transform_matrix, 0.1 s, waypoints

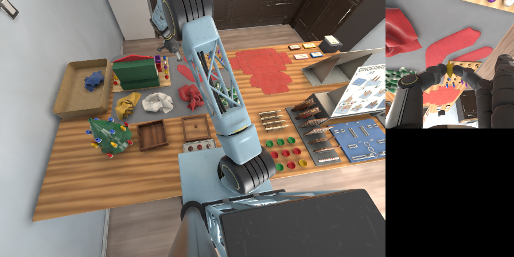R 897 146 973, 18 -33 -93, 98 14 14, 9, tips 0 -18 175, 30 103 173, 0 15 177, -30 104 173. Base. Camera 0 194 1655, 43 -7 -90, -16 -99 0
matrix: -0.085 0.981 0.176 0.897 0.935 0.140 -0.327 0.146 -0.345 0.137 -0.928 0.973; gripper: 0.009; thumb: 0.000 -0.018 0.175; index: 0.030 0.103 0.173; middle: 0.000 0.015 0.177; ring: -0.030 0.104 0.173
base: 0.000 0.000 0.000

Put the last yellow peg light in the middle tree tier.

matrix: 0.240 0.970 0.032 0.831 0.905 -0.212 -0.369 0.213 -0.352 0.117 -0.929 0.983; gripper: 0.000; thumb: 0.000 -0.009 0.172; index: 0.030 0.109 0.169; middle: 0.000 0.002 0.172; ring: -0.030 0.103 0.173
base: 0.000 0.000 0.001
